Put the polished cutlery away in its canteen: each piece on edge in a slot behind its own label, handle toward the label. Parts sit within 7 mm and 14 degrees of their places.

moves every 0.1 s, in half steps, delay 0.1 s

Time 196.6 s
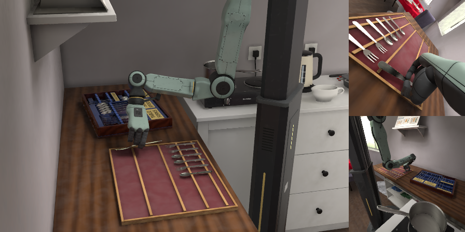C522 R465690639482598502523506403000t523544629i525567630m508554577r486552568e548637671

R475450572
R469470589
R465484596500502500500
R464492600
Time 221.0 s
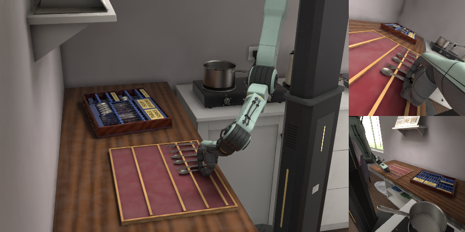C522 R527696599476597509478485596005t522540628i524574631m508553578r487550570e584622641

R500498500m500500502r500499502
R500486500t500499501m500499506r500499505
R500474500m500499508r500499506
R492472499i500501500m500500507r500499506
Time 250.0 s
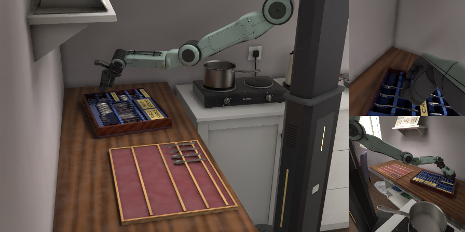C522 R409675767464593499484495599002t523541628i524572630m508552589r487549580e520611712

R500458500e500456500
R500460500e498456500
R500456500e500458500
R500458500e500458500
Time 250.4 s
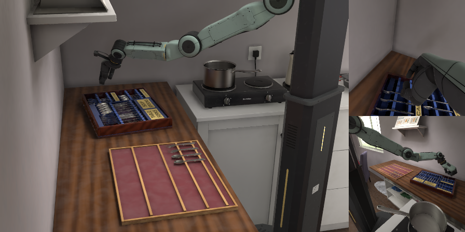C522 R409667767464593499484495599002t523541628i524572630m508552589r487549580e520604712

R500460500e500458500
R500460500e500458500
R500458500e500458500
R502458500e500458500
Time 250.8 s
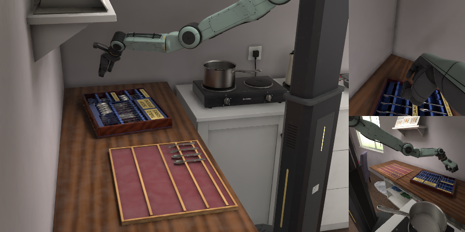C522 R409656767464593499484495599002t523541628i524572630m508552589r487549580e519593712

R502462500e500456500
R500470500e496452502
R500482500e496468502
Re500492500
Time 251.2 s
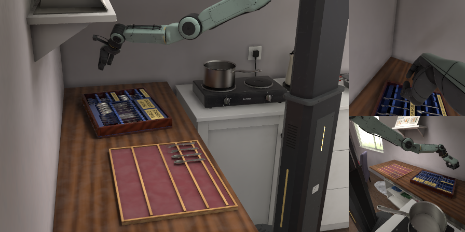C522 R409648767464593499484495599002t523541628i524572630m508552589r487549580e519583712

hold
hold
hold
R512512483
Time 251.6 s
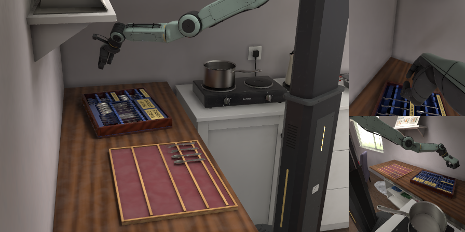C522 R409648767464593499484495599002t523541628i524572630m508552589r487549580e519584712

R526528467
R538544448500500498500
R545546432
R554548425502500498500
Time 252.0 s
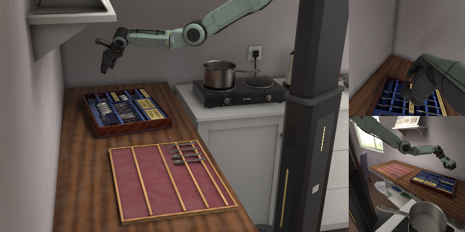C522 R415655758464593499484495599002t523541628i524572630m508552589r487549580e529599705

R556544424
R556538424500498498500
R557536422500498498500t500499500
R557534420
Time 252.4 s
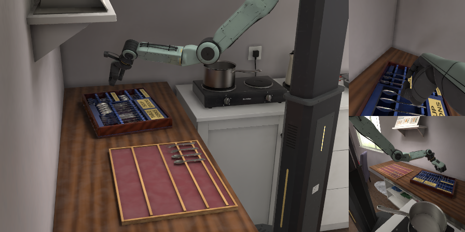C522 R428664741465594500484494598002t523541628i524572630m508552589r487549580e543614695

R559530418502500496500
R559526418
R559524418500498496500
R559524418500498496500
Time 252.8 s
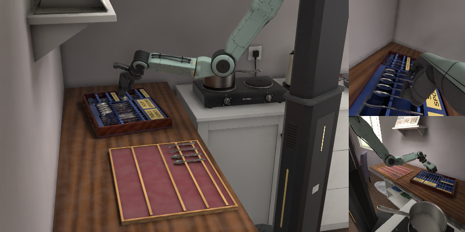C522 R441671723467594502483492598003t523540628i524572630m508552589r487549580e557623687

R559522416i500501500
R559518416502500498500
R559516416502498496500
R559516416
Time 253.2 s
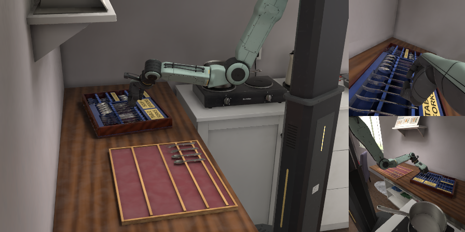C522 R454675705468595503483491598004t523540628i524573630m508552589r487549580e569628681

R559516416500500496500
R559514416500500496500
R559514416500498496500
R559512416502498496500
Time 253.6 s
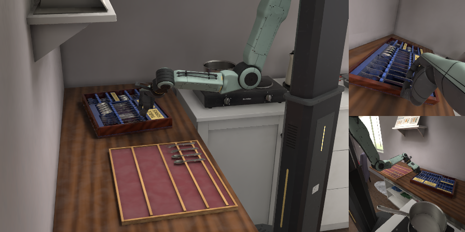C522 R468678686470595504482490598004t523540628i524573630m508552589r487549580e579631678

R559510416
R559512414500500496500
R559508416500498496500
R559508416500498496500
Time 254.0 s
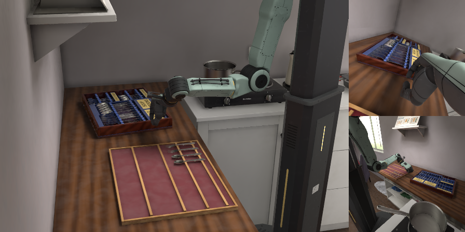C522 R481680668471596506481488597004t523540628i524573630m508552589r487549580e584632675

R559508414500500496500t500499500
R559506414500500496500
R559506414501498494500
R561506414501498494500
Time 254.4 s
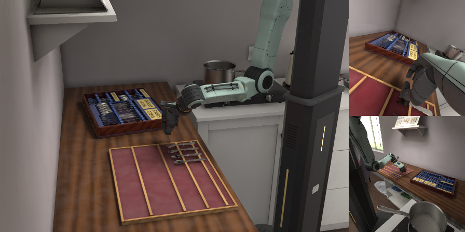C522 R495682649473596507480487597004t523539628i524573630m508552589r487549580e587632671

R559506414502498496500i500501500
R556504411500494498500
R552504409498490500500
R551510413500490500500
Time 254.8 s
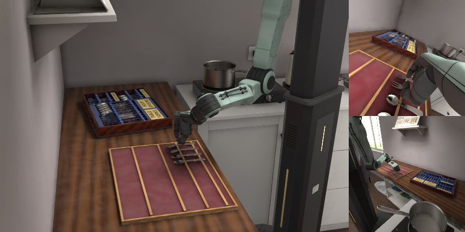C522 R508683630473596507477486596005t523539628i524574630m508552589r487549580e587631664

R549520421500492498500
R538530450500502496500
R524536482501512492500
R510524497501510494500
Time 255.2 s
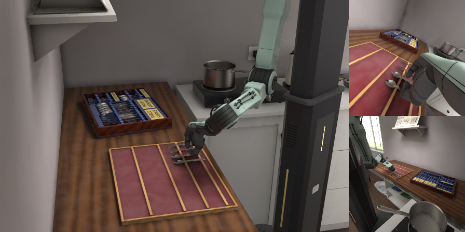C522 R517687617473596508474485595005t523539628i524574630m508552589r487549580e587629658

hold
R502500500
hold
hold
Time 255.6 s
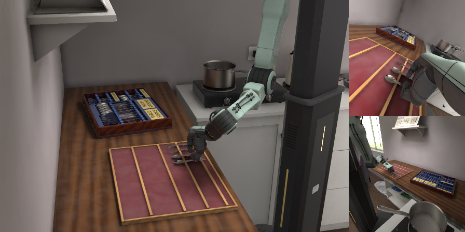C522 R518690617476597509478485596005t523539628i524574630m508552589r487549580e586628656

hold
R500514496500502498500
R503526492t500501500i500499500
R503526494t500502500i500498500m500500499r500500499
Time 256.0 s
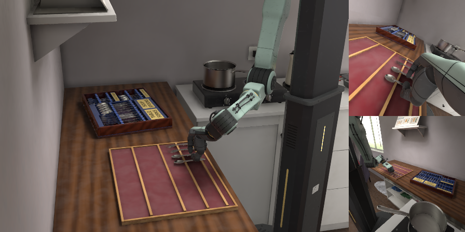C522 R518692616477597510479485597005t523539628i524574630m508552589r487549580e585628654

R502520498t500501500i500499500m499500500r500499500
R502514500i500499500r500499500
R500512500t500503499i500497499m500500498r500500498
Rt500499500i500499500m500500501r500501500
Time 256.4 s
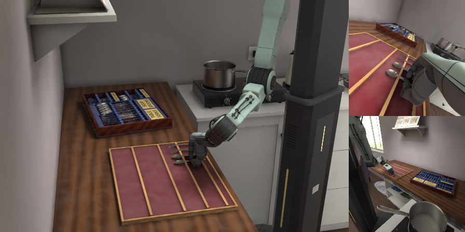C522 R519697616477597510479485597003t523540628i524573630m507552589r487548579e585627654

Rt500502499i500498499m500500499r500501499
Ri500498500m500500497r500500497
Rt500503499i500497499
Rt500502500m500500496r500500496
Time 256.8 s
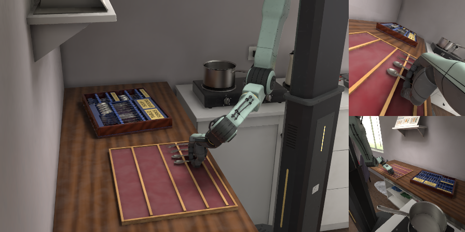C522 R519697616477597510479485597000t523542627i524570630m508552586r487549577e585627654

Rt500502500i500498499m500500496r500500497
Rr500500497
Ri500499500m500500496r500501497
Rm500501498
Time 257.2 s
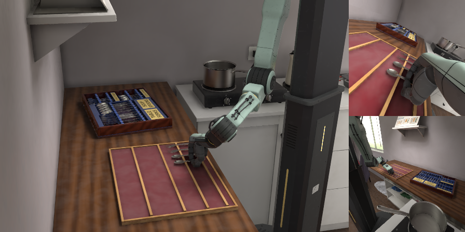C522 R519697616477597510479485597000t522543628i524569630m508552582r487549573e585627654

hold
Rt500502500i500498500r500501500
hold
R500498502
Rt500502499i500497499m500500499r500500499
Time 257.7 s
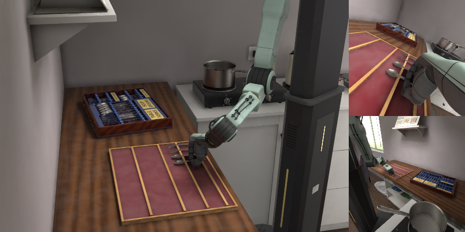C522 R519697616477597510479485597000t522544628i524569630m508553580r487550571e585628654

R500496500t500503499
R500492500
R500492500
R500490498500498500500i501497499
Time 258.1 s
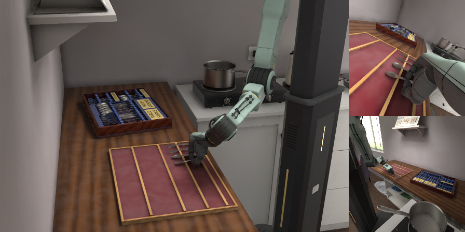C522 R519695616477597510479485597000t522545628i524568630m508553579r487550570e585628654

R494478495498492504500m500500499
R488462497497488506500
R481442512497486506500r500501499
R475428531495486506500t500502499i500497498
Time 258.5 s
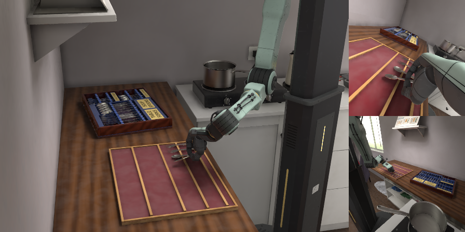C522 R516687616474596506471486595000t522545628i525568631m508553578r487550570e588629658

R469440561496494504500
R467462585498504502500m500500499
R470482597498514500500t501502500
R471494602500518500500
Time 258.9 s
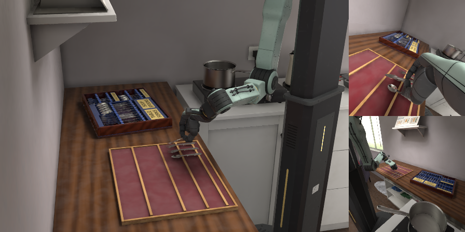C522 R509677633473596503473490596000t522545627i524568631m508553578r487551569e591632670

R467500601500514500500
R463502601498508502500
R461500600498504504500
R459500600498502504500
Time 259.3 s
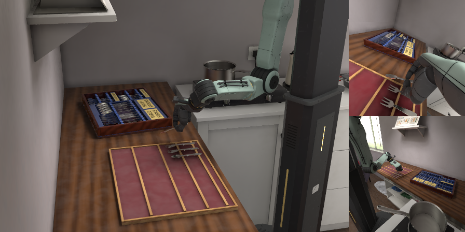C522 R501677655473596502479492598000t523545628i524568631m508553577r487551569e594634678

R457502598498502504500
R455502598497502506500
R457500598497502506500
R457500598497502506500
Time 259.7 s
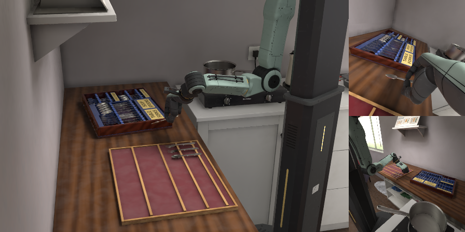C522 R492677676471596499480495598000t523545628i524568631m508553577r487551569e597634682

R457500598497502506500
R457500598496502504500
R457500598496502504500
R455502598497502506500
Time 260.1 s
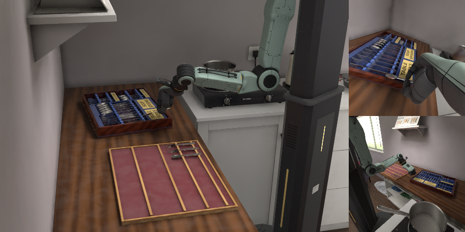C522 R482677698469595496481498598000t523545628i524568631m508553577r487551569e594634684

R455502598497502506500
R457500598498502504500
R455498600497502506500
R455500598497502506500
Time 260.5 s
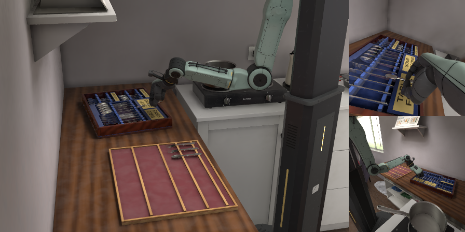C522 R474677717467594494482500598000t523545628i524568631m508553577r487551569e589633686

R457502598498502504500
R457500598496502504500
R457500598496502504500
R455500600497502506500
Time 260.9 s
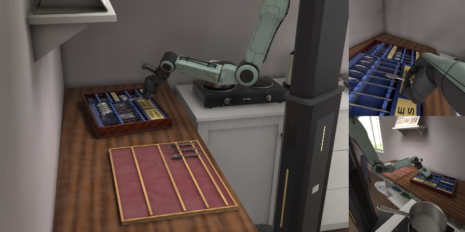C522 R463677741464593490483504598000t523545628i524568631m508553577r487551569e575630693

R455500600497502506500t499502500i501496498r500500499
R457500598496502504500
R457500598496502504500
R455500598498504504500
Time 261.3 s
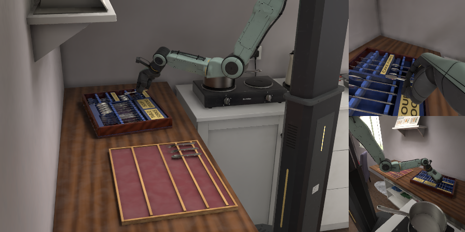C522 R453678763461591487483507598000t522545628i525568631m508553577r487551569e562624704

R458500596498504504500
R460504590496502504500
R471516565498502504500
R484526537
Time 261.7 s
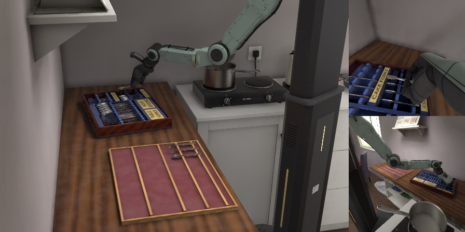C522 R445679782459590485485509598000t522545628i525568631m508553577r487551569e550613717

R495520514
hold
hold
hold
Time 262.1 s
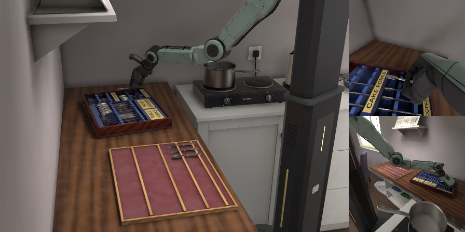C522 R444682783459590486485509599000t522545628i525568631m508553577r487551569e548612718

hold
R498512502500500502500
R498522502
R500526502
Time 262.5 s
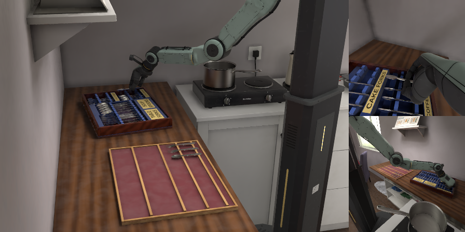C522 R444684783458590486485509598000t522545628i525568631m508553577r487551569e548611719

R502524500i500497498
R502518500t500501500i500499499
R500510500t500499500i500501500
R500504500
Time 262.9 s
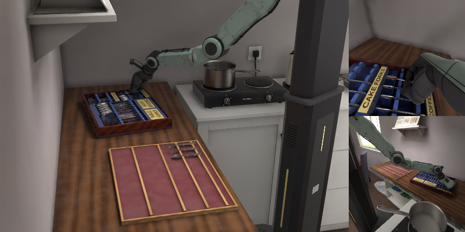C522 R444689784458589486485509599000t522545628i524569631m508553577r487551569e546610720

R500502500t500498500i500501500
R500500502t500498500i500501500
R498500504t500497500i500503500m500500502r500499502
Rm500499506r500498506
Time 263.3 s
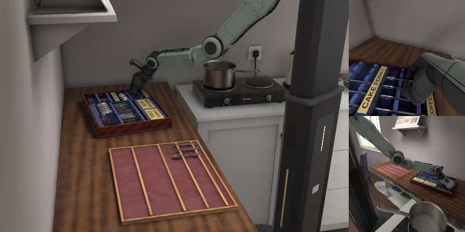C522 R444689784458590486485509599000t522543628i524570631m508553578r487551569e546609720

R500500504t500498500m500499508r500499506
R500498504m500500507r500499507
R500496504i499500499m500500506r500499505
R497496506
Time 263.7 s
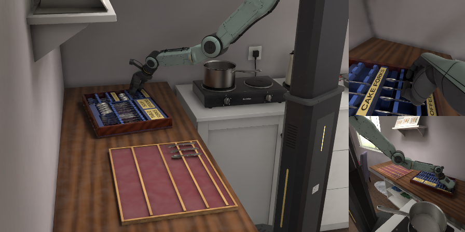C522 R443688785458590486485509599002t522541628i524572631m508552587r487549577e545608721

R497494506r500500502
R499488506
R500484504498498500500r500500501
R500488500
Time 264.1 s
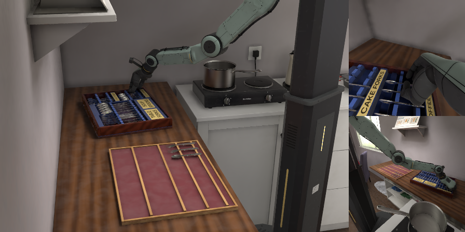C522 R443686786458589485485509598002t522541628i524572630m508552589r487549579e545608721

R500496500500500500500m500500501
hold
hold
R503480492
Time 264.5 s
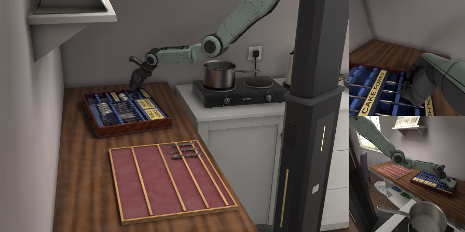C522 R443686786458589485485509598002t522541628i524572630m508552589r487548579e546608721

R508464481
R521474456502500498500
R531488433504498498500
R537498419504498498500
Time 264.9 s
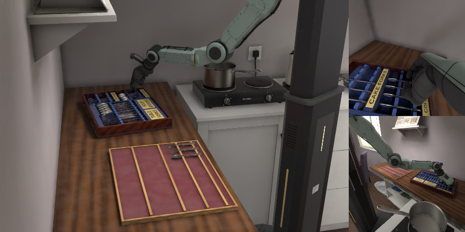C522 R447680777459590487484507598002t522541628i524572630m508552589r487548579e554617713

R540500412504498496500t500499500
R542502406503498494500
R542502404502498496500
R542502406504498496500
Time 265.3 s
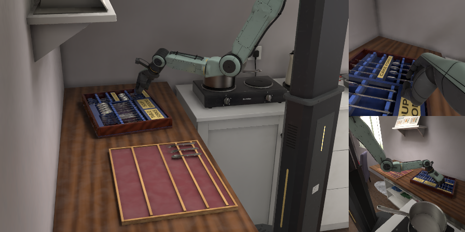C522 R456680757461591489483505599003t522540628i524572630m508552589r487548579e567626700

R542504406504498496500
R542504404502498496500
R542504404502498496500i500501500
R542502406504498496500
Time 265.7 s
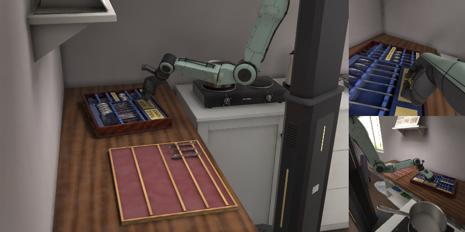C522 R466680736463593492483501598003t522540628i524572630m508552589r487548579e580631691

R542504406505498494500
R542504404503498494500
R542504404502498496500
R542504406502498496500
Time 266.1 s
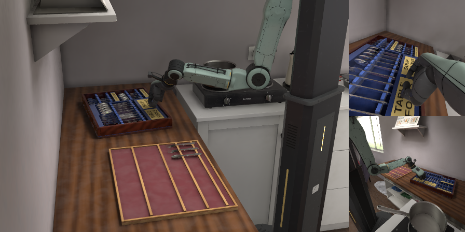C522 R476680715466594496482498598003t522540628i524573630m508552590r487548579e591633686

R542504406502498496500t500499500
R542504404504498496500
R542504404505498494500
R542504404503498494500
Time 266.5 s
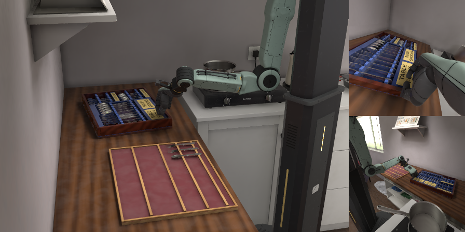C522 R485681695468595499481495598004t522539628i524573630m508552590r487548579e597634684

R542504406502498496500
R542506406502498496500
R542504406503498494500i500501500
R542504404503498494500
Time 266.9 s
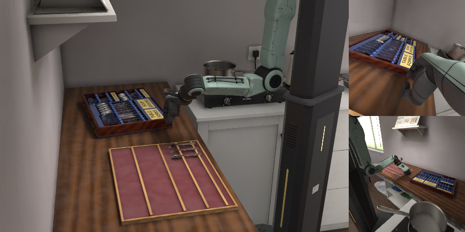C522 R495682674471596502480492598004t522539628i524573630m508552590r487548579e598634683

R540504404504498496500
R540506404505500494500
R542506404503500494500
R542506404503498494500
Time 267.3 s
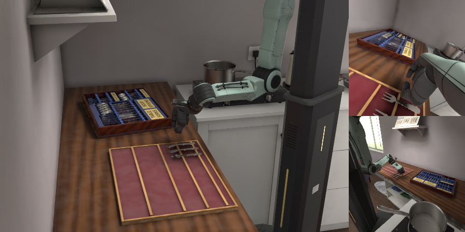C522 R504682653473596506480488597005t522539628i524574630m508552590r487548579e595634678

R542504404502496496500
R538508405502496496500
R534516407502494496500
R528526429
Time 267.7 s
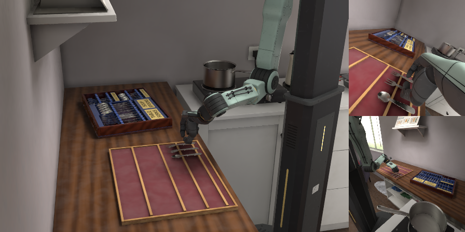C522 R513685633474596508476486596005t522539628i524574630m508552590r487548579e591632668

R520536464500502496500
R511532489500506496500
hold
R502502500
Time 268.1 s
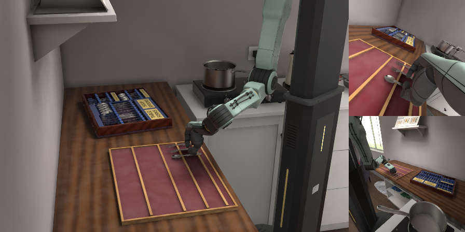C522 R516690628476597509478485596005t522539628i524574630m508552590r487548579e589631664

hold
hold
hold
R501512494500500498500
R501524490t500501500i500499500
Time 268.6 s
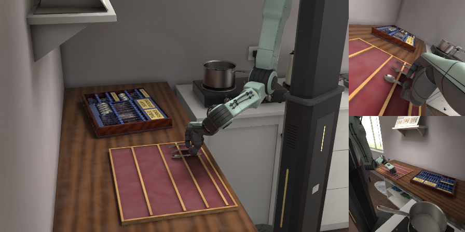C522 R516691628476597509478486597005t522539628i524574630m508552590r487548579e589631664

R501524494t500502499i500498499m500500499
R500520498t500501500i500499500m500501500
R500516500
R502512500t500502499i500498499m500500498r500500498
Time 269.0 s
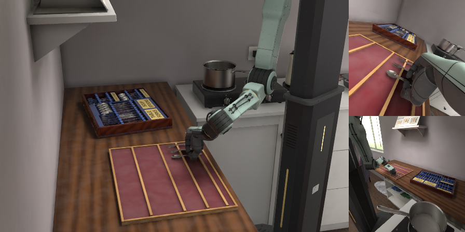C522 R516696626477597509478485596003t522540628i524573630m508552589r487548579e588630662

R500506500t500503499i500497499m500500496r500500496
hold
Rt500498501i500501501m500500502r500500502
Rt500501500i500499500m500500502r500500502
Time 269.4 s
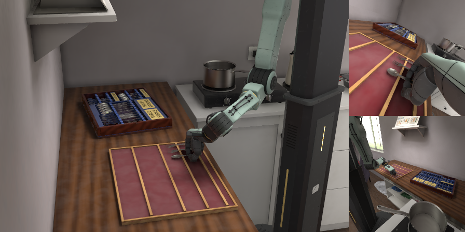C522 R516697626477597509478486596000t522543627i524570629m508553586r487548576e588630662

Rt500502500i500498500m500500498r500501498
Rm500500496r500500496
Rt500503499i500497499m500500496
Rt500502500m500500496r500500497
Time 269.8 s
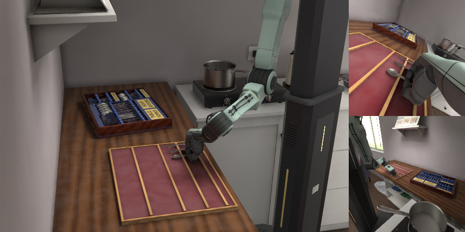C522 R516697626477597509478486596000t522543628i524570630m508552584r487549575e588630662

Rm500500496r500500497
Rm500500496r500501497
Rt500502499m500501497r500501498
R500498500r500501498
